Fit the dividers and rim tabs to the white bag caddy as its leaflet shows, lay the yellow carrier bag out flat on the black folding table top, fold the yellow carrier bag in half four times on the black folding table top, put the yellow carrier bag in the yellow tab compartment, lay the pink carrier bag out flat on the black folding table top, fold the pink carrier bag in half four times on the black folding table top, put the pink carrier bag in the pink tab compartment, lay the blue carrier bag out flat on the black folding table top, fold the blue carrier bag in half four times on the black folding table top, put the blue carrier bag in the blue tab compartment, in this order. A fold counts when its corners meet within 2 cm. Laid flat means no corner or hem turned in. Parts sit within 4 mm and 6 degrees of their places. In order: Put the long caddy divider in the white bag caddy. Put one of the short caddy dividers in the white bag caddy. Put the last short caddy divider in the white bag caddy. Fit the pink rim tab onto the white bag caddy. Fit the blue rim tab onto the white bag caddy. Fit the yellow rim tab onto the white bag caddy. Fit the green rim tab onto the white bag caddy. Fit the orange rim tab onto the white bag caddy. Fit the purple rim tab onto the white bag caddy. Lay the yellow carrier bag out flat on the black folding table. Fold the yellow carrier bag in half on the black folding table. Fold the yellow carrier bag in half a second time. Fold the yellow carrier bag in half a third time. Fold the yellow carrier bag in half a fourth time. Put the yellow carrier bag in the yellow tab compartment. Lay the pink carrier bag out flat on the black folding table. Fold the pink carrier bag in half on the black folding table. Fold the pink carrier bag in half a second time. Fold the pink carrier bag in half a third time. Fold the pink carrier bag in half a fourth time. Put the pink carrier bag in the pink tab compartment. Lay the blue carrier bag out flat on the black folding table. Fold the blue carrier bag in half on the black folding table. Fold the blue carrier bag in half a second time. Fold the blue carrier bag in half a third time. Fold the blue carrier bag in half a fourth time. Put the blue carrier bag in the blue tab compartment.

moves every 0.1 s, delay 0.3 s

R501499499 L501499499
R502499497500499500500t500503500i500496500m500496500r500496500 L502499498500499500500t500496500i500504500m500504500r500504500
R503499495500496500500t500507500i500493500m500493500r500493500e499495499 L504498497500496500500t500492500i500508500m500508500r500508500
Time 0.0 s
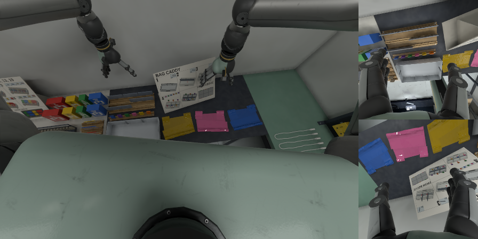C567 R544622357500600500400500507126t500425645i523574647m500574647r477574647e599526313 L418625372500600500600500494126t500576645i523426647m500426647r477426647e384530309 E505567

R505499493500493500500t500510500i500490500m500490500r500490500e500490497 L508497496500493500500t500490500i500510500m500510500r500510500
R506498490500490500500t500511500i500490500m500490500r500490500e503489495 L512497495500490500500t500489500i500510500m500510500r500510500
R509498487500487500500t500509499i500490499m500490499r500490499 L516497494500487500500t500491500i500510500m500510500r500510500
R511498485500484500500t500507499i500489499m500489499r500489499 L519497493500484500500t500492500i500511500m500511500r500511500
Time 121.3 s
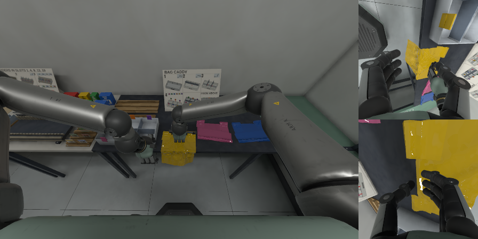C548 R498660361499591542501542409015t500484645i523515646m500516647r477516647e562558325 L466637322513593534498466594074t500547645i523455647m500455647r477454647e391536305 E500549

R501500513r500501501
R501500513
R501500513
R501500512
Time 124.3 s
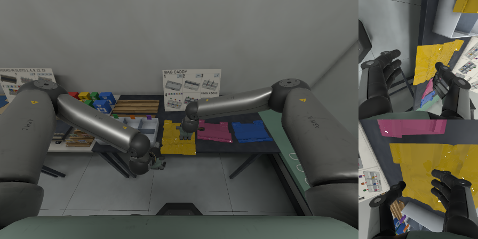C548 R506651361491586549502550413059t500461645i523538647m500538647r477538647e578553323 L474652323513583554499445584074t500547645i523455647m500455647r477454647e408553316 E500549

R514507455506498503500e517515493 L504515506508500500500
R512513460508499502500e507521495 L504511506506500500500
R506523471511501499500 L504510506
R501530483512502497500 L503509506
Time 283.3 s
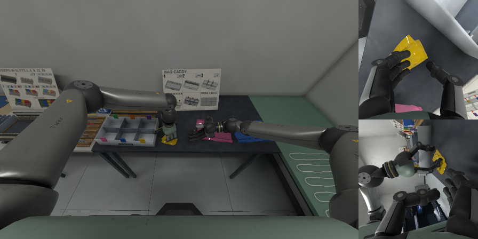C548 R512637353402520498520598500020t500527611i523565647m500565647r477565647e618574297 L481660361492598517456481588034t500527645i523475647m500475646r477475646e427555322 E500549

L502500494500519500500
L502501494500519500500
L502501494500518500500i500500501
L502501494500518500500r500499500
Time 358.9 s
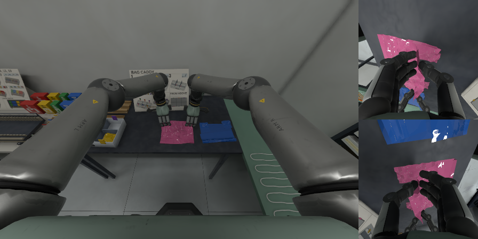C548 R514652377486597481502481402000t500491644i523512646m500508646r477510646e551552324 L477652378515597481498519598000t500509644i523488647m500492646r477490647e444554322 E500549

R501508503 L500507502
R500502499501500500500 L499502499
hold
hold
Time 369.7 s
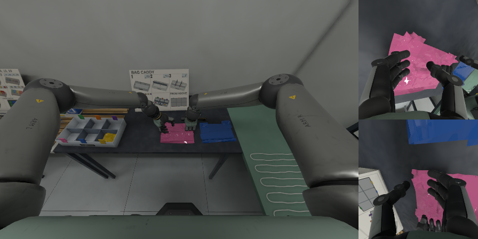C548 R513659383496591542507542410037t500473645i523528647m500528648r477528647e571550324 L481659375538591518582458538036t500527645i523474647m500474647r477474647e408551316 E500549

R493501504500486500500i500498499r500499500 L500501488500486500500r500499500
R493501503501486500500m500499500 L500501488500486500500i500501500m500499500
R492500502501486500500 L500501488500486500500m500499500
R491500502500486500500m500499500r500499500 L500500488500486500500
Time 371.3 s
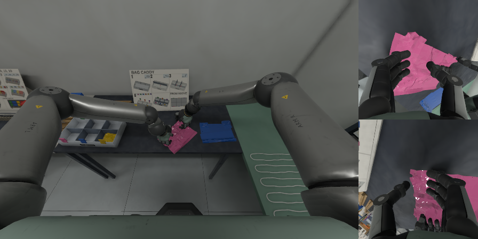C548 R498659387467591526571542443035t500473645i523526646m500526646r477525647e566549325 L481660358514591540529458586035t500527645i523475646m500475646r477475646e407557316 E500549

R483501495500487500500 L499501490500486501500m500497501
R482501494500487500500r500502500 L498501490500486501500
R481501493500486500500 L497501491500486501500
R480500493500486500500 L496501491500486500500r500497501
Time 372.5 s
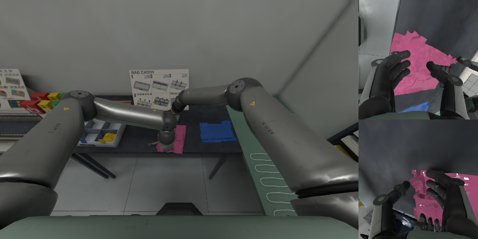C548 R473659380457591501590543498034t500473645i523525647m500525647r477526646e545554324 L478660346487591540471458586034t500527645i523475646m500475647r477475647e422563320 E500549

hold
Lm500497501
Lt500501500i500499500m500496501r500496501
R500495499 L500493499t500504500i500495500m500492501r500492500e503490502
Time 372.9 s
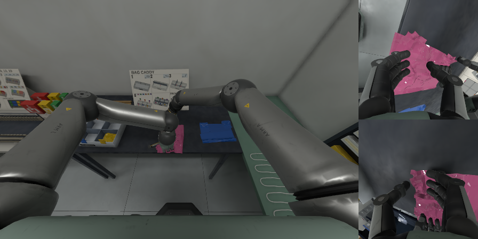C548 R471659378458591498591542503034t500473645i523525647m500525647r477526646e542554323 L477660346485591540465458584036t500527645i523475646m500474646r477475647e423563320 E500549

R500487499m500502501e505496501 L500483499t500508500i500492500m500488501r500487500e504477502
R502483499501501501500m500501500e509495502 L501480498500505499500t500510500i500490500m500489500r500488499e492483501
R504485498501501502500m500499500r500499499e512496502 L502485494500510497500t500512499i500489500m500491499r500491499e479495496
R512488497500502504500e524499504 L503490489500513495500t500513500i500488501m500492500r500492500
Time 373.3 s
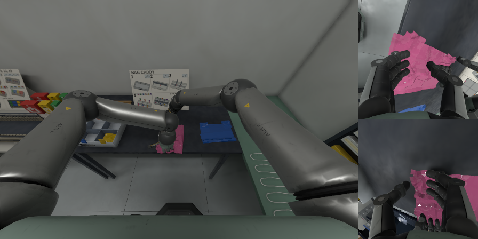C548 R471659378458591498591542503035t500473645i523525647m500526647r477526647e543553323 L477659345485591539466458584039t500528645i523474646m500471647r477472647e423561320 E500549

R523490496500504505500 L505492486501515495500t500511500i500489500m500493500r500493500
R536492494500505506500 L507493483501515495500i500493500
R545493492501505507500 L508494481500515494500
R550494491501505507500 L506496481500515494500
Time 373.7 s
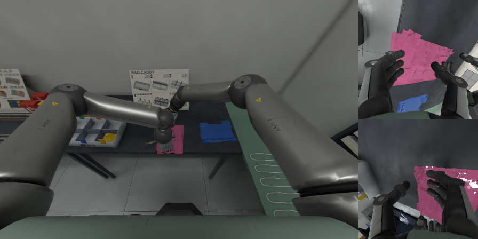C548 R471653378456590499590544502036t500473645i523525647m500526647r477526647e550551324 L478653344492591541473459587060t500538645i523463646m500461647r477461646e416557319 E500549

R551494491500504507500e559504488 L504498482500514495500
R548495491500504507500e556508485 L502502484505509497500
R544496490500504507500 L501507485511503499500
R535495491500504507500 L500514486515500501500
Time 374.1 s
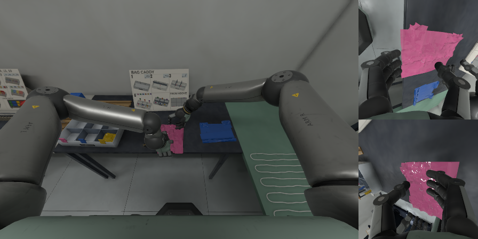C548 R491649375447584505584554495035t500473645i523525647m500526647r477525646e575547323 L481650336511590541492460591074t500546645i523455647m500455647r477455647e405557314 E500549

R521496492500504507500 L501520487516500501500
R511496493500502510500 L501526486517499501500e520530504
R504495493501498512500 L500529487516499501500
R502494494502496514500 L500521490511499501500
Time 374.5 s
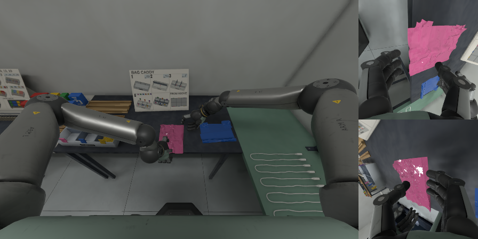C548 R509647372438578508578562490035t500473645i523525647m500526647r477525646e597550316 L482653330516584552499448585074t500547645i523455647m500455647r477455647e403563313 E500549

R501495493501496514500 L499507497505499501500
R501495493501496514500 L499501498
R500494494501497515500
R501495494501497515500
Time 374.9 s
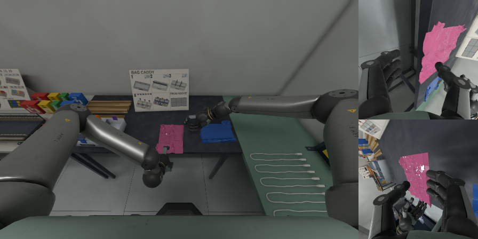C548 R512645370426567509566575492035t500473645i523525647m500526647r477525646e606555311 L482664326513571569499430572074t500547645i523455647m500455647r477455647e412573315 E500549

R501495494502496514500
R500495494502496514500
R500495494501497515500
R500495493501497515500
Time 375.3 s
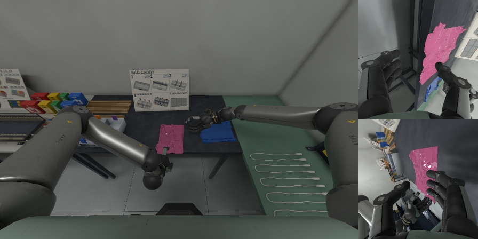C548 R513643367413549505549587495035t500473645i523525647m500526647r477525646e611562307 L482664325513570570499430571074t500547645i523455647m500455647r477455647e413574315 E500549

R500495494501496514500
R500497496501497509500
R499498497501499504500
hold
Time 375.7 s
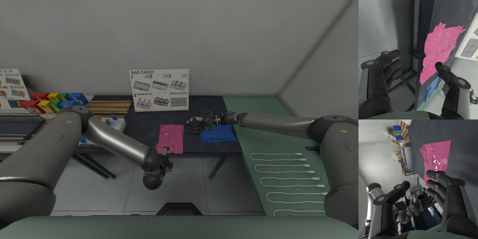C548 R513640365404529500529596499035t500473645i523525647m500526647r477525646e612572304 L482664325513571570499430571074t500547645i523455647m500455647r477455647e412574315 E500549

R499499499
hold
hold
hold
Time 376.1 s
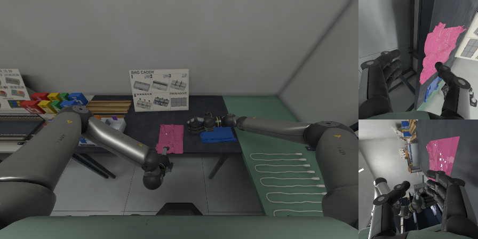C548 R513639364402521498521598501035t500473645i523525647m500526647r477525646e611576303 L482664325513571570499430571074t500547645i523455647m500455647r477455647e412574315 E500549

R499499500
hold
R499499499
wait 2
Rt500513500i500511500m500511500r500512500
Rt500520496i500515502m500515502r500515502
Rt500526488i500515501m500515501r500515501
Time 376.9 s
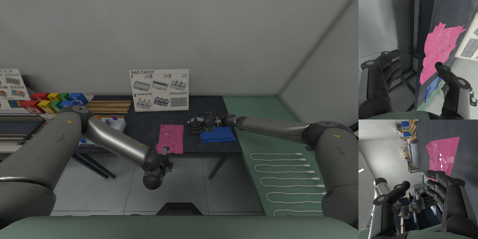C548 R513639364402521498521598501035t500473645i523525647m500526647r477525646e611576303 L482664325513571570499430571074t500547645i523455647m500455647r477455647e412574315 E500549

Rt500526486i500515501m500516501r500515501
Rt500524483i500516499m500516499r500516499
Rt500520483i500516499m500516499r500516499
Rt500518484i500514498m500515498r500514498
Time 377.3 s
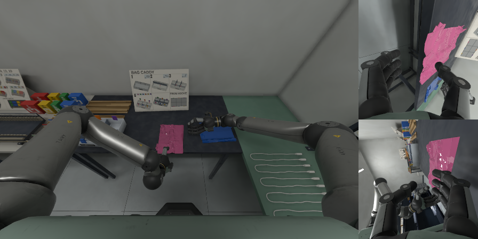C548 R513639364402521498521598501030t500492639i523539648m500540648r477539648e611576303 L482664325513571570499430571074t500547645i523455647m500455647r477455647e412574315 E500549

Rt500515486i500511499m500511499r500510499
Rt500513488i500508499m500508499r500507499
Rt500510491i500506500m500506500r500505500
Ri500505500r500505500
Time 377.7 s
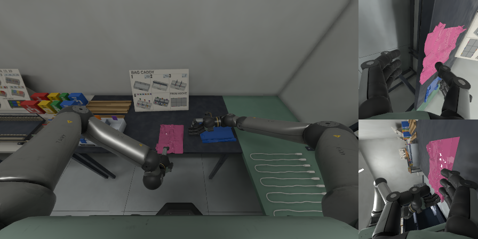C548 R513639364402521498521598501025t500515622i523557647m500558647r477557647e611576303 L482664325513571570499430571074t500547645i523455647m500455647r477455647e412574315 E500549

hold
Rm500501500r500503500 L500500500
L501503507
L502508514500500501500
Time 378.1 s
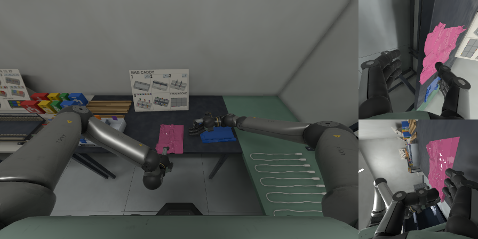C548 R513639364402521498521598501021t500526612i523565647m500565647r477564646e611576303 L482664325513571570499430571074t500547645i523455647m500455647r477455647e412574315 E500549

L502512512
L501514505500499500500
L499513501
L499511499
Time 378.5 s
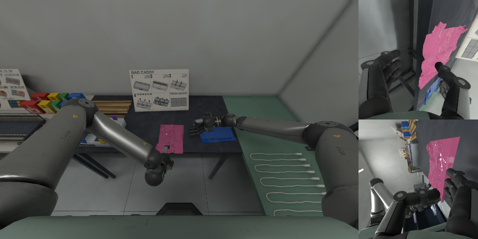C548 R513639364402521498521598501021t500527611i523566647m500566647r477566646e611576303 L482667330512570570500430571074t500547645i523455647m500455647r477455647e418569318 E500549

R499499499 L499506499
hold
Lt500495500
Lt500494500
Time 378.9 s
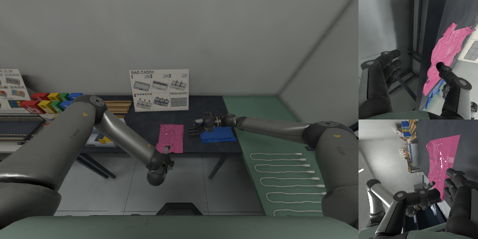C548 R513639364402521498521598501021t500527611i523566647m500566647r477566646e611576303 L482672331512570571499429570078t500551645i523455647m500455647r477455647e425567320 E500549

Lt500493501
L497501499t500492501
L495500498t500491501
L495500494t500491501
R499499499 L495501491t500490500
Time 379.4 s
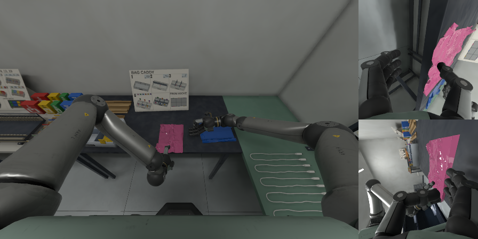C548 R513639364402521498521598501021t500527611i523566647m500566647r477566646e611576303 L482672331512570571499429570079t500552644i523455647m500455647r477455647e426567320 E500549

L497501488
L498501488t500490500
L499501492t500490500
Lt500490500
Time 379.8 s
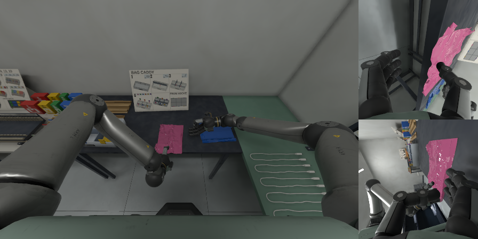C548 R513639364402521498521598501021t500527611i523566647m500566647r477566646e611576303 L481672330512570571499429570078t500550645i523455647m500455647r477455647e425566320 E500549

Lt500490500
Lt500489500
L499502497
hold
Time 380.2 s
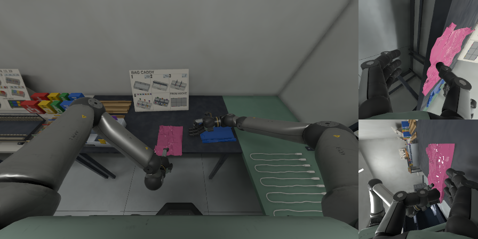C548 R513639364402521498521598501021t500527611i523566647m500566647r477566646e611576303 L480672327512570571499429570076t500548645i523455647m500455647r477455647e423569319 E500549

R497500499 L500501498t500494500i500502500m500501500r500502500
R484503498 L501493505t500498500i500505500m500505500r500505500
R471506496 L502485513t500499500i500509500m500508500r500509500
R468507495 L502485519i500511500m500511500r500511500
R474507496 L500491518t500502500i500512500m500512500r500512500e508477505
R484506498 L500494508i500512500m500512500r500512500e508485504
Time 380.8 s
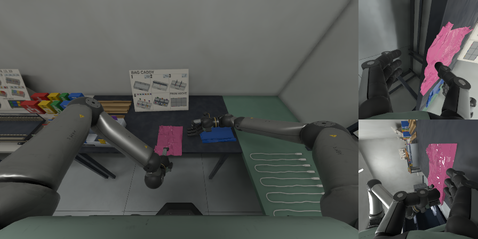C548 R508640364402521498521598501021t500527611i523566647m500566647r477566646e609577304 L481670329512570570499429571071t500546645i523457647m500457647r477458647e422568319 E500549

R492507498 L501494500i500512500m500512500r500512500e499497500
R496507498 L500496495i500512500m500512500r500512500e494504498
R497507499 L499495495i500499500m500512500r500512500e495503498
R498507500 L500495495t500498500i500500499m500500499r500499500e495504499
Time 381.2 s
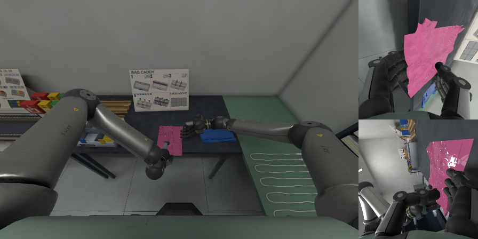C548 R499644363402521498521598501021t500527611i523566647m500566647r477566646e604580306 L481666335512570570499430571060t500547645i523471647m500470647r477471647e422561320 E500549

R498507499 L500496495t500492500i500502499m500501499r500500499e495505498
L500498495t500490500i500506499m500500499r500499499e498504500
R500503498 L501500496t500499500i500501500m500501500r500502500e501502501
L500500497t500499500i500502501m500504501r500504501e501501500
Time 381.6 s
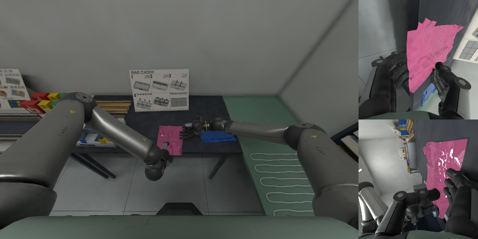C548 R498647363402520498520598501020t500527611i523565647m500565647r477565647e602582307 L481664333512571570499430571050t500547645i523475646m500480647r477480647e419564319 E500549

Lt500497500i500504501e500499500
Lt500493500m500505500r500505500
Lt500489500i500506500
Lt500488500i500505500
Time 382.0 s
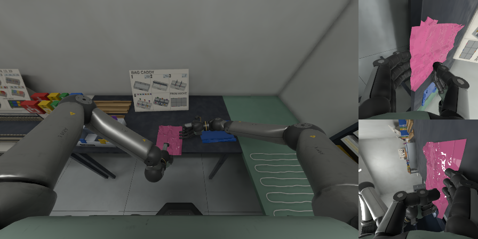C548 R498648363402521498521598501018t500527611i523563647m500563648r477563647e601583307 L481664332512570570499430571044t500542645i523478647m500481647r477481647e418566319 E500549

Lt500488500m500502500
Lt500488500
Lt500495500i500503499m500503500r500502500
Lt500497501i500503499m500503500
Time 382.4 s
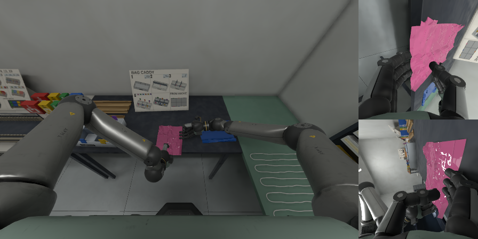C548 R498648363402521498521598501018t500527611i523563647m500563648r477563647e601583307 L481664332512570570499430571030t500532645i523484647m500485647r477485647e418566318 E500549

Lt500497501i500503500m500503500r500502500
Lm500503499r500502500
Lt500496500i500502500m500504499r500503500
L500499499t500495500i500503500m500504499
Lt500495500r500503500
Lt500495500i500503500m500503500
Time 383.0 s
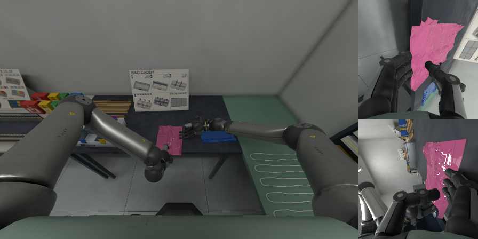C548 R498648363402521498521598501018t500527611i523563647m500563648r477563647e601583307 L481664332512571570499430571017t500523646i523487647m500488647r477487647e418566318 E500549

Lt500494499i500503499r500501500
Lt500494499
Lt500494499i500502499m500503499
Lt500494499i500501499m500504499
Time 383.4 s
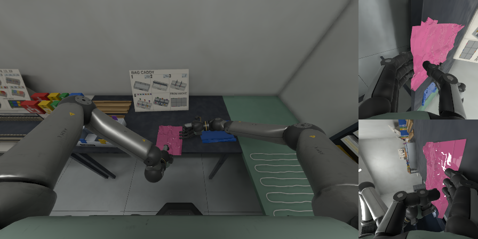C548 R498648363402521498521598501018t500527611i523563647m500563648r477563647e601583307 L481664332512571570499430571008t500518646i523488647m500492646r477490647e417566318 E500549

Lt500494499i500500499m500505498
Li500499499
Li500499500
hold
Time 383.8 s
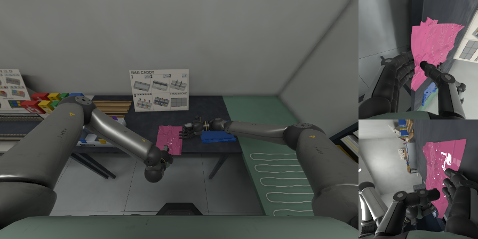C548 R498648363402521498521598501018t500527611i523563647m500563648r477563647e601583307 L481664332512571570499430571002t500513645i523489647m500493646r477490647e417566318 E500549

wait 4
L501492502495500500500
R500501498 L501485504490500500500
L499483505489500500500
L499484506488500500500m500504498
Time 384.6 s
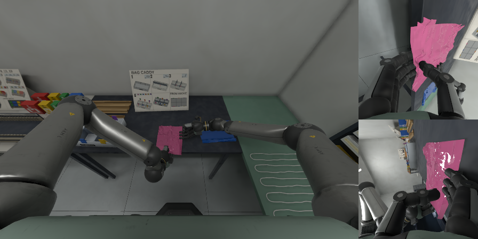C548 R498648363402521498521598501018t500527611i523563647m500563648r477563647e601583307 L481664332512571570499430571000t500510645i523488646m500493646r477490647e417566318 E500549

L500485506488500500500i500502500
L501485506488500500500i500501500
L500485508487500500500
L500486508487500500500
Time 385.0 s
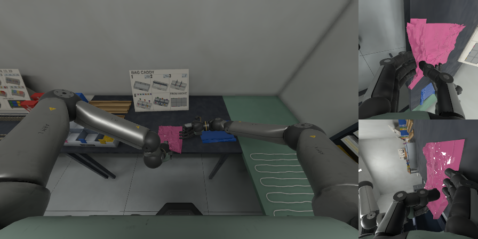C548 R498648363402521498521598501018t500527611i523563647m500563647r477563647e601583307 L481658334512582555499444583000t500510645i523488647m500492646r477490647e410560317 E500549

L500487510486500500500
L500487511485500500500
L500487513484500500500
L500487514485500500500
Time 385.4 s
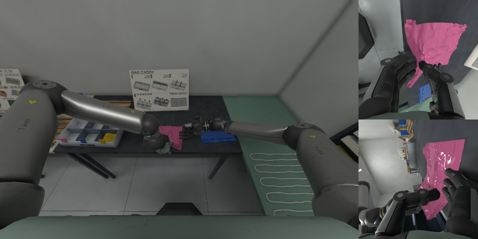C548 R498648363402521498521598501018t500527611i523563647m500563647r477563647e601583307 L481652337512591539499461592000t500509645i523489647m500492646r477490647e407552316 E500549

L500489514485500500500
L500492514485500500500
L501493515488500500500
L500494515491499500500e515494505
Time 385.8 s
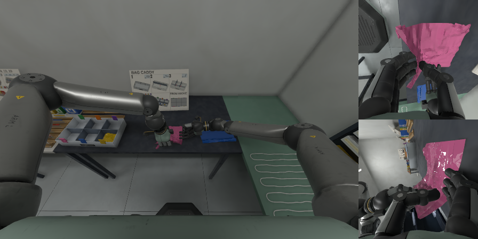C548 R498648363402521498521598501018t500527611i523563647m500563647r477563647e601583307 L482647342513597519499481598000t500509645i523489647m500492646r477490647e406547315 E500549

L500496515493499500500e516495505
L500497516494500500500e516500505
L500498516494500500500
L500498517494500500500
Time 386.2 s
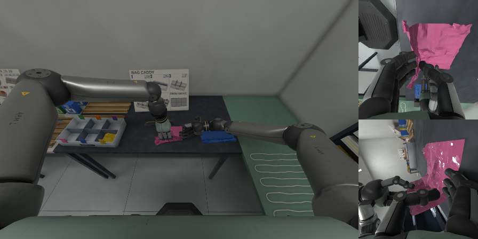C548 R498648363402521498521598501018t500527611i523563647m500563647r477563647e601583307 L482644348513599501498500600000t500510645i523489647m500492646r477490647e411545317 E500549

L500498516494500500500
L500499515495500500500
L499502515496500500500
L499505516496500500500
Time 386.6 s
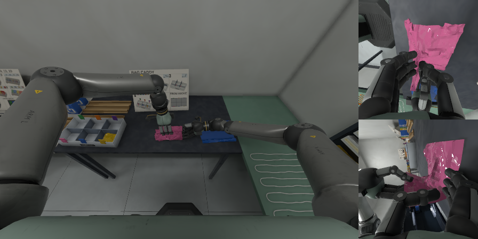C548 R498648363402521498521598501018t500527611i523563647m500563647r477563647e601583307 L482643356513599491498509600000t500510645i523489647m500492646r477490647e417545319 E500549

L500508515496500500500
L500511514496500500500
L499512513496500500500
L499512512496500500500
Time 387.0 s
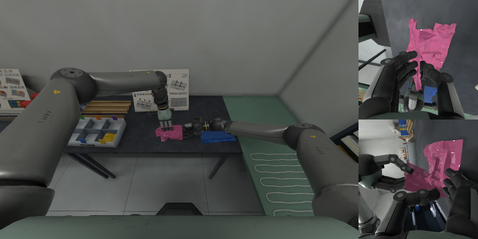C548 R498648363402521498521598501018t500527611i523563647m500563647r477563647e601583307 L482645364514598483498518598000t500510645i523489647m500492646r477490647e426546321 E500549

L499511510497500501500
L499511507
L499510506499499500500
L499510505
